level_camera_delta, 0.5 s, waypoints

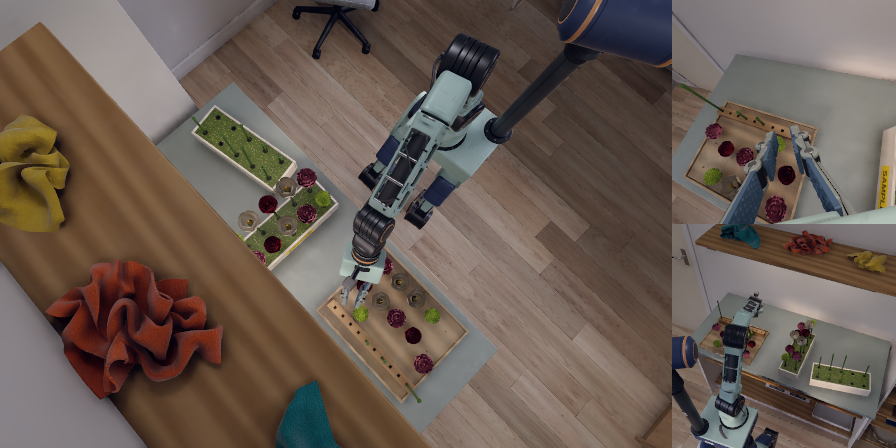R 42 978 -21, -13 82 -56, -97 0 23, 22. Base. Camera 1260, 0 98 18, 100 0 0

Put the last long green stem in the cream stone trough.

R625536355500478500500 B500500500
